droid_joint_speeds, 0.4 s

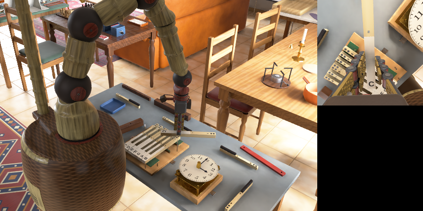R joints 10 17 41 101 1 20 31, 492 -83 158, 0 0 -100, -67 -74 0, 22. Torso joints 342. Base. Camera -385 -969 1095, 54 64 -54, 77 -64 2

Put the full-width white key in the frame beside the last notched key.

[-0.02, -0.09, 0.09, 0.16, -0.04, -0.17, -1.05, 1.00, 0.000, 0.000, 0.000, 0.000]
